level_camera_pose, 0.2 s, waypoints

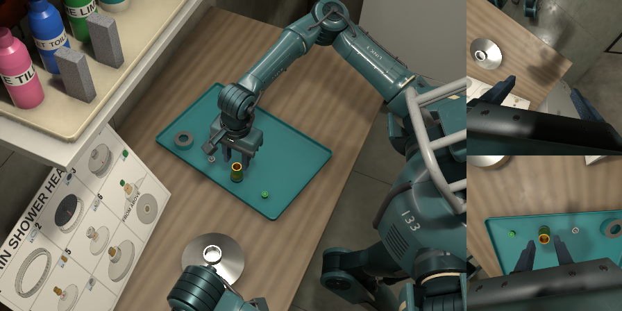R -6 1145 805, 0 100 0, -87 0 49, 37. L -58 960 313, 0 100 0, -10 0 -100, 110. Base. Camera 1221, -1 81 58, 100 1 0
R499786451500600500413500549037 L486740328500600500490500400110 B500500500

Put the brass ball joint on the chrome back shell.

R499790451
